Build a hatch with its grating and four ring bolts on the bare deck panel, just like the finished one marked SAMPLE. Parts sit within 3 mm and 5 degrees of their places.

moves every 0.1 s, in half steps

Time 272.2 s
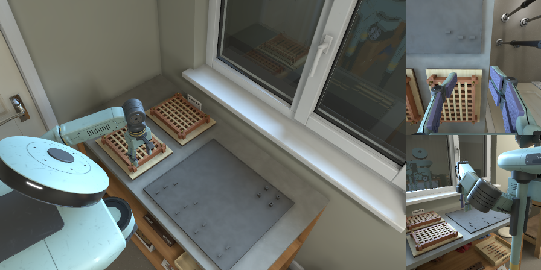C549 R449766451500600501427501432060e369726415

hold
hold
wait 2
R499500501
hold
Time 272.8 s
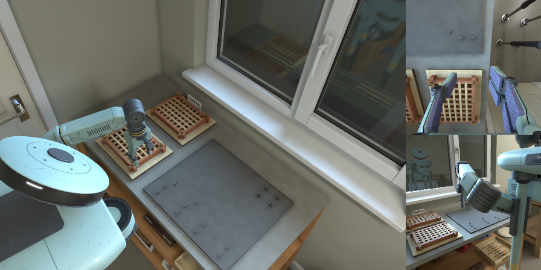C549 R449766451500600501427501432060e369726416

hold
hold
hold
hold
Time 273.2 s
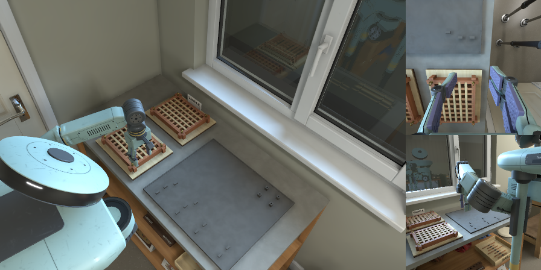C549 R449766451500600501427501432060e368726416

hold
hold
hold
hold
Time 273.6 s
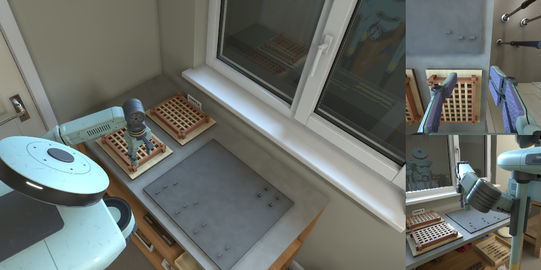C549 R449766451500600501427501432060e368726416

done
